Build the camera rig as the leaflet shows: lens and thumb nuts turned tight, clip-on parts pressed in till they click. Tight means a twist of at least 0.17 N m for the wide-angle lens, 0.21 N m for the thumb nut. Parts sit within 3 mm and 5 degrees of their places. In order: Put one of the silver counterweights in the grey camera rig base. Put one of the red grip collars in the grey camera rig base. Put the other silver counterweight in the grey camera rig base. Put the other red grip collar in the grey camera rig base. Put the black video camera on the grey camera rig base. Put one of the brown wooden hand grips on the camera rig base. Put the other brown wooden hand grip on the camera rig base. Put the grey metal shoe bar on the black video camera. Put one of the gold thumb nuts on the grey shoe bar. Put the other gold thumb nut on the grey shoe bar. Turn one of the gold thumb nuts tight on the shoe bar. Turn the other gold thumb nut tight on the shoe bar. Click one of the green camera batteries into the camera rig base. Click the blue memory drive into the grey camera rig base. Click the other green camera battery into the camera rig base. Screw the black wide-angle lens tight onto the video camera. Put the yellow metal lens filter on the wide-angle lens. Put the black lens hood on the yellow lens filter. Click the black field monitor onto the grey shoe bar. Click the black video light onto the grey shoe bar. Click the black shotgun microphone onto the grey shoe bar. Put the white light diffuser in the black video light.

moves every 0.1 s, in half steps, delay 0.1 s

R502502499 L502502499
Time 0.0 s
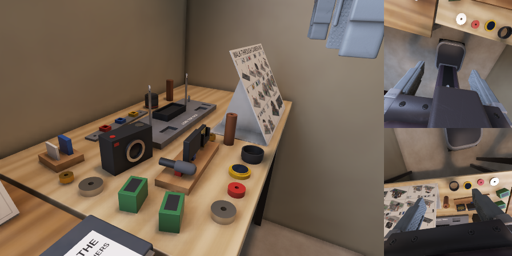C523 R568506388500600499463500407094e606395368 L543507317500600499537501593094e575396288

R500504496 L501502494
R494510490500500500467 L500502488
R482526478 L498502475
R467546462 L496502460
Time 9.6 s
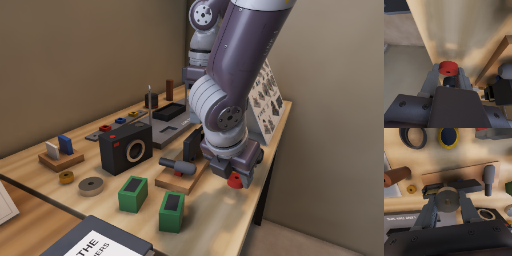C523 R509556390500600500463500407044e558452375 L530575355531585543420500559036e536465312

L473392486
L475404487
L482428490
L490454492
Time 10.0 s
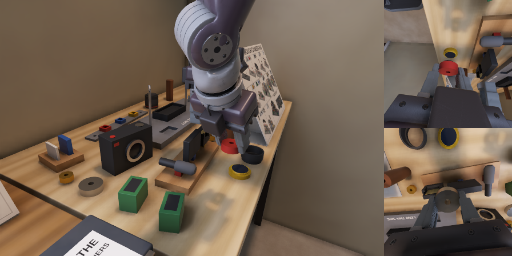C523 R509556390500600500463500407044e558452376 L524553352531585543420500559036e536447307

L495476496
hold
hold
hold
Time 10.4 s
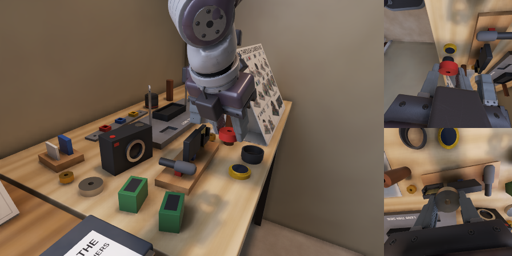C523 R509556390500600500463500407044e558452375 L522549352532585542420500560036e536442306

B501499500
B506494500
B512487500
B518480500
B524474500
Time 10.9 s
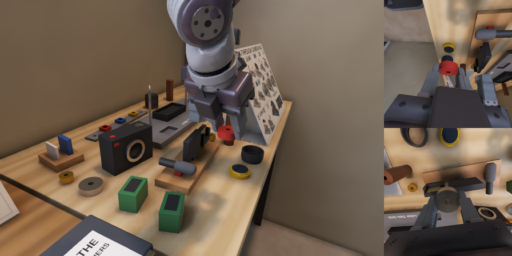C523 R508556392500600501463501407044e557452379 L521548354532585543420500559036e535442309

B530468500
B534464500
B538459500
B542455500
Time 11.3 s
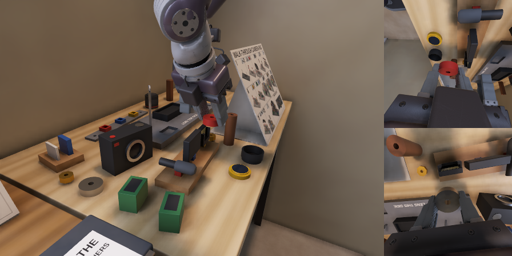C523 R501556410500600500463500407044e550452396 L515549372532585543420500560036e528442326

B545452500
B546450500
B548448499
B549448500
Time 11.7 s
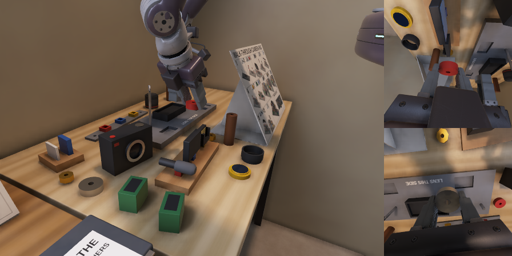C523 R491556435500600500463500407044e540452421 L505549397532585543420500560036e518442351

R503500501 B547450500
B546451500
B543454500
B541457500
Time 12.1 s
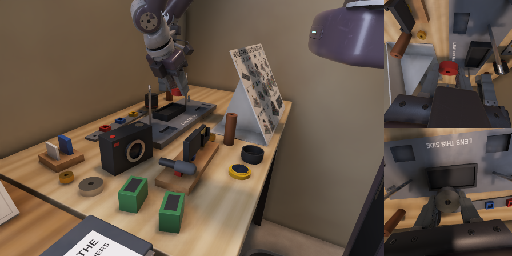C523 R480556464500600500463500407044e530452449 L494549426532585542420500560036e508442380

B537460500
B533464500
B528470500
B522477499
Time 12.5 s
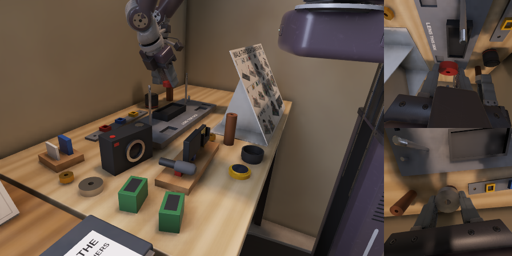C523 R471556486500600500463500407044e521452471 L485549448532585542420500560036e499442402

B516483499
B509490500
hold
hold
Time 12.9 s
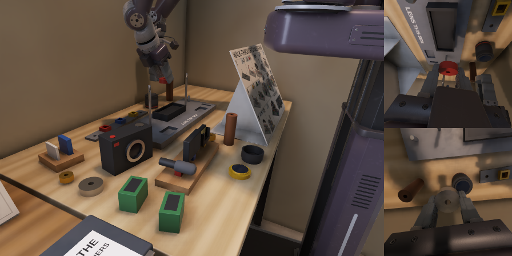C523 R468556496500600500463500407044e517452481 L481549458532585542420501560036e495442412

hold
hold
hold
R508502502500504500500 L498498494500498500500
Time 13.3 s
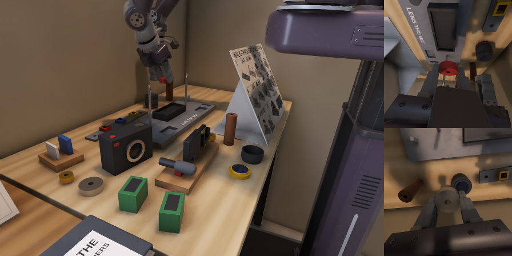C523 R468556495500600500463500407044e517452481 L482549457532585543420500560036e495442412

R520502502500510500500 L498492482500494500500
R543506504500522500500 L491482459498486501500
R566510508500534500500 L480474435498476501500
R591518513500548500500 L473464408498466501500
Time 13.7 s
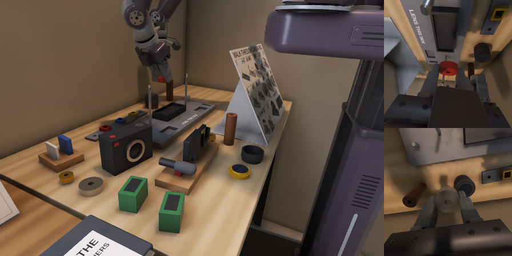C523 R472557497500600500455500411044e518450482 L480547454529585544417500555036e495439409

R605526517499558498500 L468462393498460501500
R599530515499554498500 L469472394500462500500
R581530513500544500500 L474486410502468499500
R553526509500530500500 L482500441502478499500
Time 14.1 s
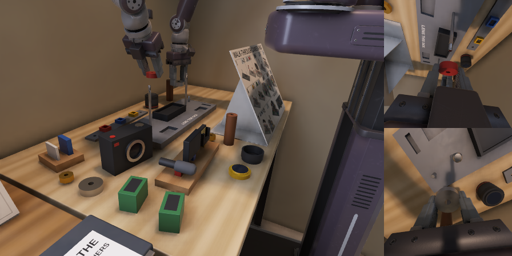C523 R492562500500600500425500434044e523444487 L474539433516585550405500531036e495429393

R528518504499516498500 L490510469500488500500
R513510501 L497510488
hold
hold
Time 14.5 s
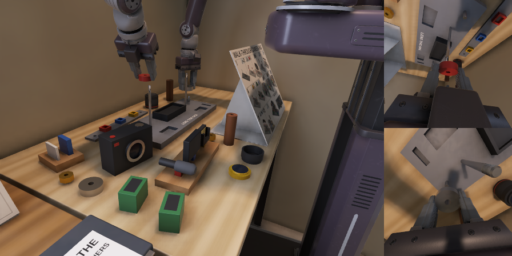C523 R500566501501600500416500446044e525445490 L471540425511585552402500521036e494429387

hold
hold
L507506512
L515512524
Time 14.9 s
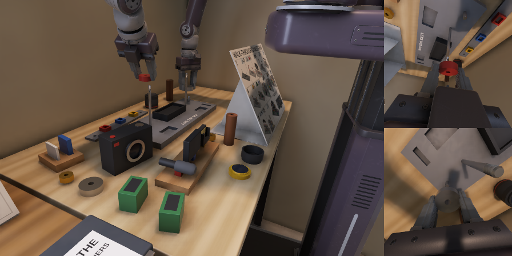C523 R500566501501600500416500446044e525445490 L471540425511585552402500521036e494429387

L515516524
R500500500501500502500 L512518516500500500500
L507516507
L503514501
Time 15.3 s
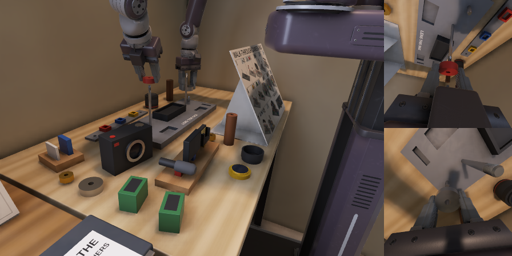C523 R500566501500600500416500446044e525445490 L473543429511585552402500521036e494431390

L502514499
L502514499
L502520499
L502528499
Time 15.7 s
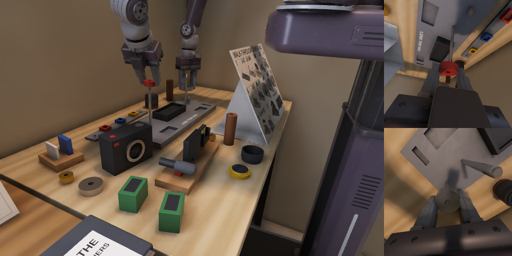C523 R500566501500600500416500446044e525445490 L473545429511585552402500521036e493432391

L502534499
L502536499
hold
hold
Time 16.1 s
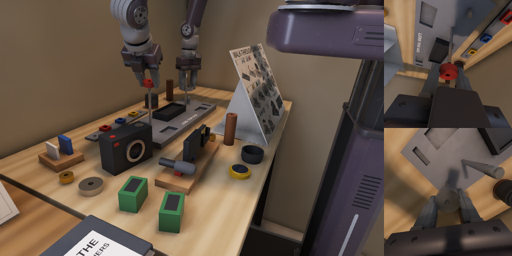C523 R500566501500600500416500446044e525446490 L473547429510584553402499521034e492435391

R503496498
hold
R504500495
R509506487
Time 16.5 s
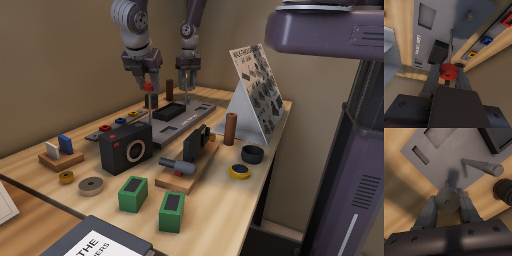C523 R500566501500600500416500446044e525445490 L473549430511585552402500521034e492436391

R515512479
R513516480
R509518485
R506516491
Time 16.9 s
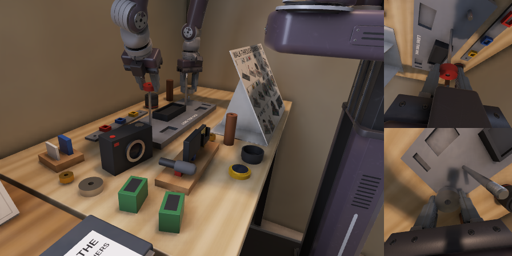C523 R502568498500600500416500446044e524446488 L473549430511585552402500521034e492436391

R504512495
R501512497
R501512497
R502508499
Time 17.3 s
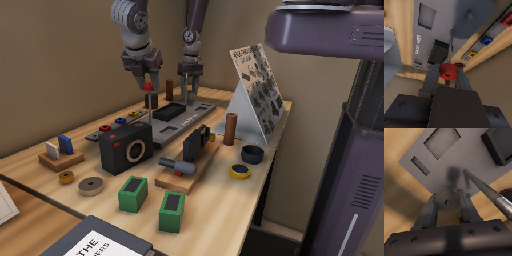C523 R502572497500600500416500446044e523449488 L473549430511585552402500521034e492436391

hold
hold
hold
L505502497490500499500
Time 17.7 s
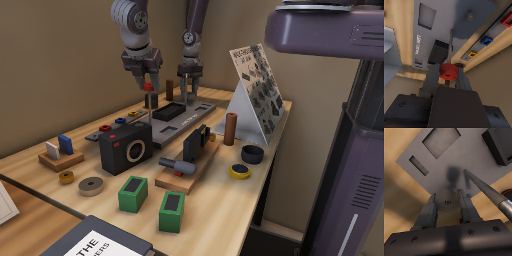C523 R502573497500600500416500446044e523450488 L473549430511585552402500521034e492436391

L503502498484500501500
L502506499488500500500
L502510499
L502512499
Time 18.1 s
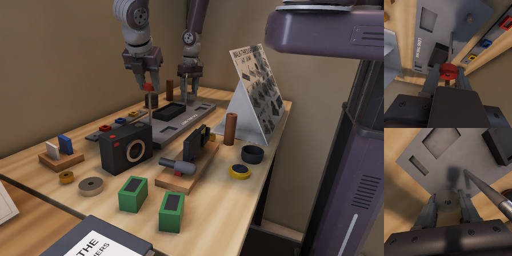C523 R502573497500600500416500446044e523450488 L473550430511589545402501521034e493435394

L502514499
hold
hold
L500510500
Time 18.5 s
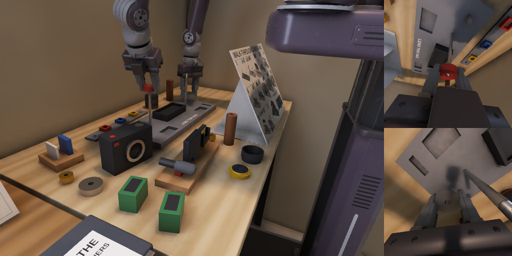C523 R502573497499600500416499446044e523450488 L473550430511589545402501521034e492436394

L498506501
L502506499
L505506497
L504506495
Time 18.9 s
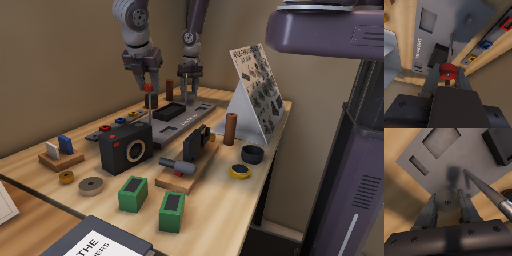C523 R502573497500600500416500446044e523450488 L473550430511589545402501521034e492436394

L501506494
L503502501
L505500504
L506498501
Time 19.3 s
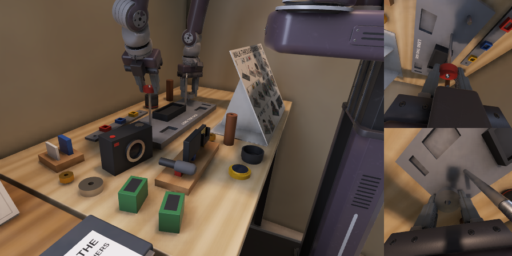C523 R502573497500600500416500446044e523450488 L473551430511589545402501521034e492436394

L504500500
L502504499
L502508499
L502508499
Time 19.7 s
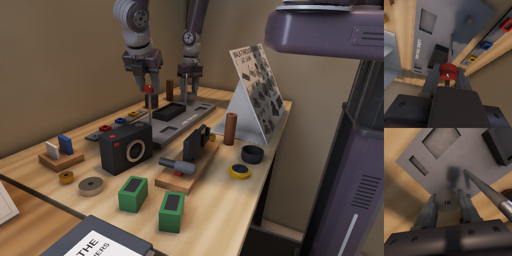C523 R502573497500600500416500446044e523450488 L473551430511589545402501521034e492436394

hold
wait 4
L504500500
hold
hold
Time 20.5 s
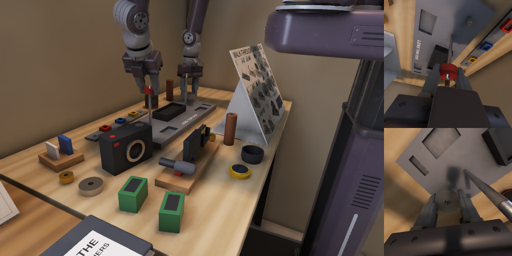C523 R502573497500600500416500446044e523450488 L473552430511589545402501521034e492437394

R505512497 L504522500
R505524497497500499500 L502548499
R505528497 L502574499
R505522497499500498500 L502586499
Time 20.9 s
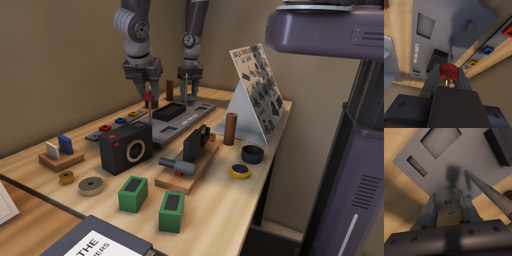C523 R502576497500600500416499446044e523452489 L473558430511589545402501521034e491441395

R505514497 L502584499
R505506497499500498514 L502570499
L502552499
R503502498500500500500 L502534499499500503500
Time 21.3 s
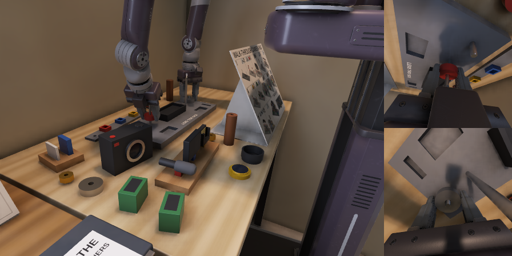C523 R502578497501600499416500446058e522455489 L473575430512588545402502521034e487457396

L502516499
R500500500 L502506499500500500514
R502494499 L502502499500500500500
R502484499
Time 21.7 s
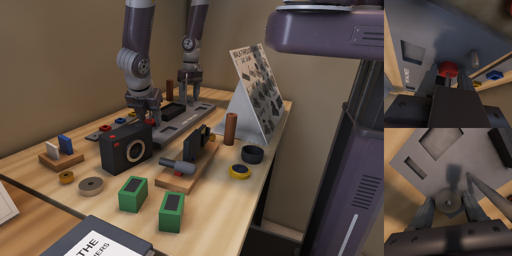C523 R502578497500600500416500446058e522455489 L473578430511589545402501521048e487461396

R502472499
R502464499
R502468499 L502492499
R502476499 L502480499
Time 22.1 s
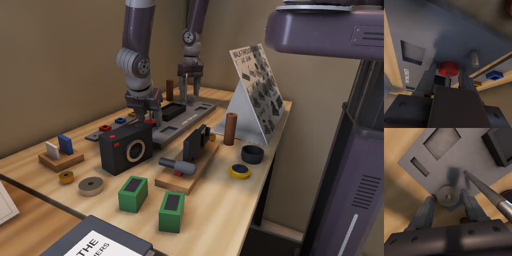C523 R502571497500600500416500446058e523450488 L473578429511589545402501521048e487461396

R503488501 L503456501
L500432496498500501513
L495422470494496499500
L488426439489492497500
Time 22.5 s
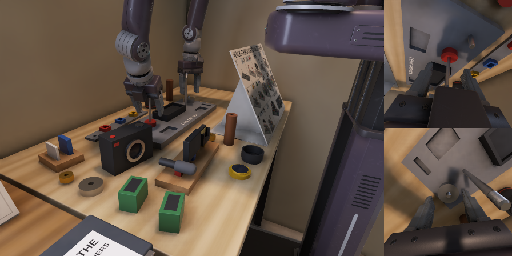C523 R502569497500600499416500446058e524447488 L473566428510589544402501521061e488452395

L479442407482490497500
L472456381476488496500
L469468368475486497500
L468476362473484498500
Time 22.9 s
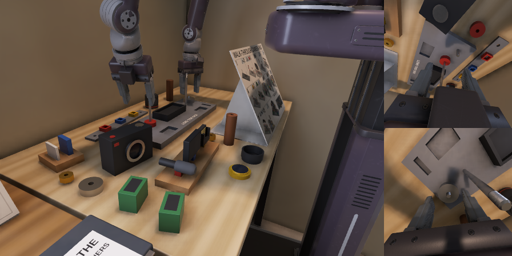C523 R502569497500600499416500446058e524447488 L467554408508594533401504512061e489437386

L468484362473482498500
L468494359471482499500
L467508358469482500500
L469522364472484501500
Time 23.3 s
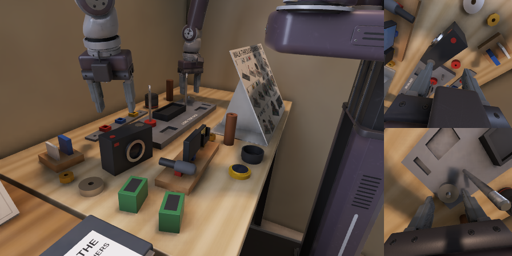C523 R502569497500600500416500446058e524447488 L460551379505599516400505499061e488432372

L469546373473484503500
L475566393476486503500
L481578425483490503500
L489576457490494504500
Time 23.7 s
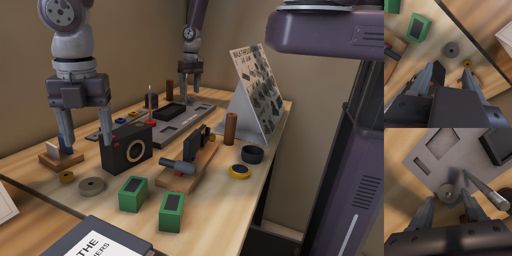C523 R502569497500600500416500446058e524447488 L453561355503600501401503487061e484440361

L497558481494498502500
L501534494
hold
hold
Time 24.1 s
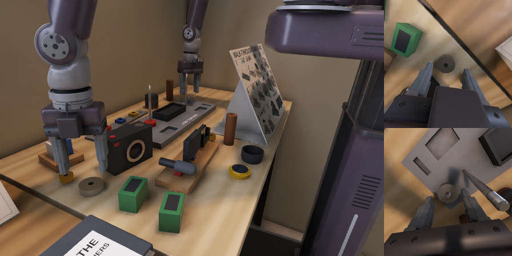C523 R502569497500600500416500446058e524447488 L452572351503600498401502486061e481451358

L500502500
hold
hold
L503500501
R501502502
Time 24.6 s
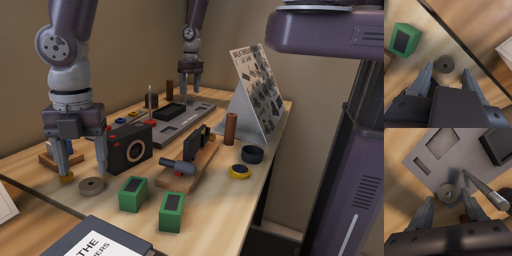C523 R502569497500600500416500446058e524447488 L452572351502600498401502486061e481452358

hold
hold
R503502501
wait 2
L503516505501500502500
L506534510504500502500
L506548510
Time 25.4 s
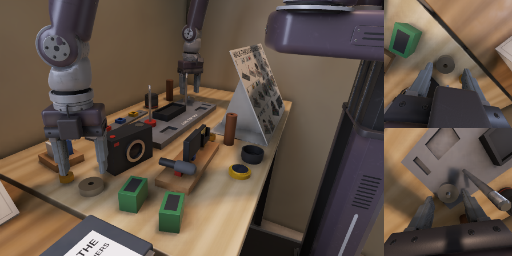C523 R502569497500600500416500446058e524447488 L452573352502600498401501486061e481453358

L504550507
L503544505501500502500
L502530503
L503514501
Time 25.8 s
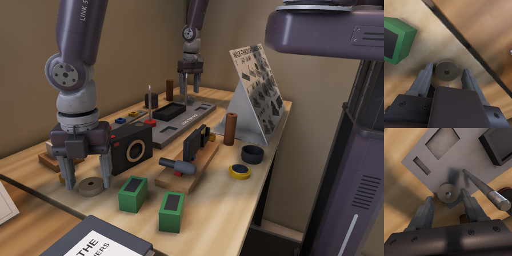C523 R502569497500600500416500446058e524447488 L453583353501600500401501486061e480461358

L502504499500500500460
L503502501500500500460
L503500501500500500460
L501500502500500500490
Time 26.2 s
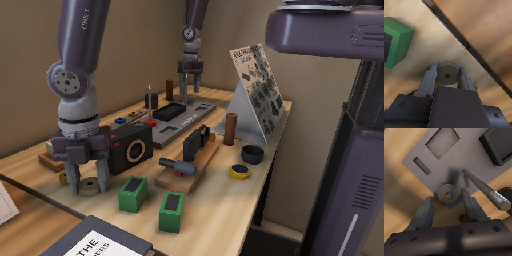C523 R502569497500600500416500446058e524447488 L453584353501600500401501486044e480463358

L501500502500500500490
L503500501501500502490
hold
L502500499500500500500
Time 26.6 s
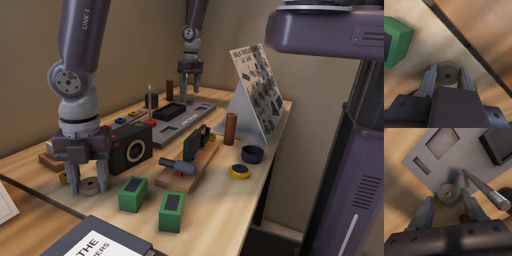C523 R502569497500600500416500446058e524447488 L453584353501600500401501486044e480463358

hold
L501494502
L501484502
L503458501
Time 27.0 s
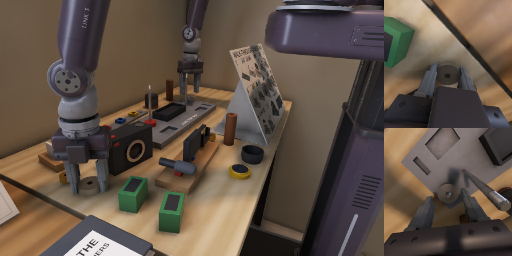C523 R502569497500600500416500446058e524447488 L453584353501600500401501486044e480463358

L505432504
L506402513
L506384525
L511382547500502500500
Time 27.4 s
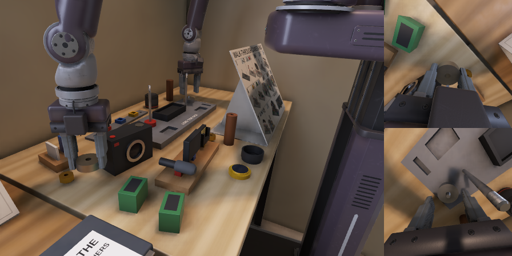C523 R502569497501600500416500446058e524447488 L453567355500600500401500486044e482450359

L515392573499504498500
L521426600501504497500
L523462623502504499500
L524500632502506499500
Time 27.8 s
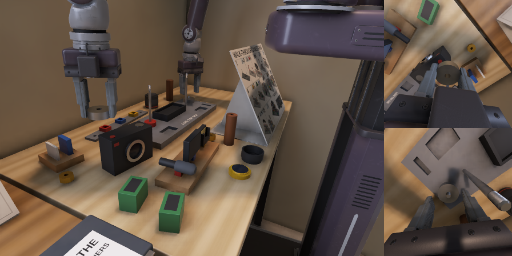C523 R502569497500600500416500446058e524447488 L456548372501600500401500488044e488430370

L524528632502506499500
L522550625502506499500
L522560614
L519562594503504501500
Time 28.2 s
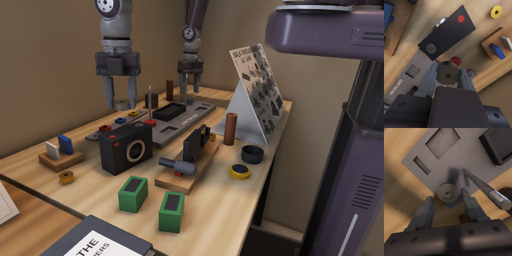C523 R502569497500600500416500446058e524447488 L461555398501600499400501492044e489433388

L514556571
L509542544
L504526521
L503512508
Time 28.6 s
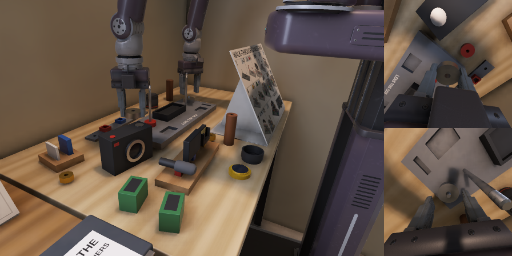C523 R502569497500600500416500446058e524447488 L463565411501600500400501494044e488443400

hold
hold
hold
L500510514498500501500
L496518528
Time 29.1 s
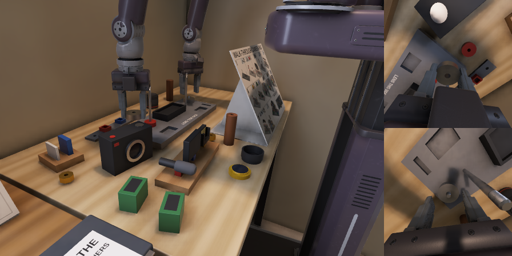C523 R502569497500600500416500446058e524447488 L463566412501600500400501494044e488445401

L496522528
L497522518
L498518508501500502500
L499512503
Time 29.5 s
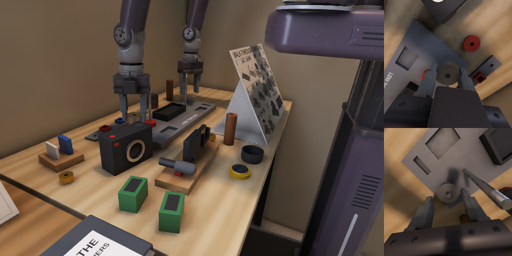C523 R502569497500600499416500446058e524447488 L462571417501600499400501494044e488450405

L503512498
L502512499
L502508499
hold
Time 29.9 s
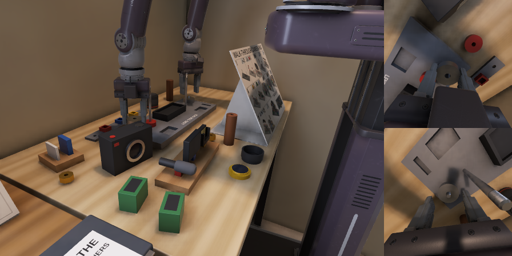C523 R502569497500600500416500446058e524447488 L462573417500600500400500494044e488452405

hold
hold
L500512500
L500524500
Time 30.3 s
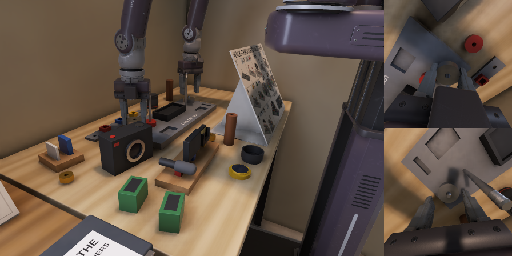C523 R502569497500600500416500446058e524447488 L462574417500600500400500494044e488453405

L502526499
L502520499
R494498499500502500500 L502510499
R483496496498506501494 L502504499500500500514
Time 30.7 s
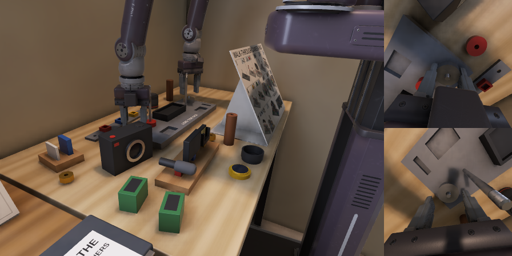C523 R502569497500600499416500446058e524447488 L462579417500600500400500494044e487457405

R459492488498512504500
R434486478496518505500
R407482469493526507500
R389482459489534509500 L502500499
